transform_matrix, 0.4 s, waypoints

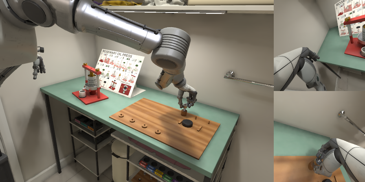R 612 -592 921, 0 0 -100, 69 -72 0, 29, tips 15 29 134, 26 74 135, 7 74 135, -11 44 71. L 370 236 1032, 0 0 -100, -82 -57 0, 104, tips 9 10 133, 25 -112 135, 6 -113 135, -11 -113 131. Base. Camera -316 -718 1370, 84 38 -38, 43 -90 3
right matrix: 0.721 0.693 -0.002 0.612 0.693 -0.721 0.003 -0.592 0.001 -0.004 -1.000 0.921; gripper: 0.029; thumb: 0.015 0.029 0.134; index: 0.026 0.074 0.135; middle: 0.007 0.074 0.135; ring: -0.011 0.044 0.071
left matrix: 0.574 -0.819 -0.002 0.370 -0.819 -0.574 -0.002 0.236 0.000 0.003 -1.000 1.032; gripper: 0.104; thumb: 0.009 0.010 0.133; index: 0.025 -0.112 0.135; middle: 0.006 -0.113 0.135; ring: -0.011 -0.113 0.131
base: 0.000 0.000 0.000

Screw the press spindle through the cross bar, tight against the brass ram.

right gripper: 0.018; thumb: 0.016 0.032 0.134; index: 0.026 0.066 0.135; middle: 0.007 0.066 0.135
left matrix: 0.574 -0.819 -0.003 0.370 -0.819 -0.574 -0.003 0.236 0.001 0.004 -1.000 1.032
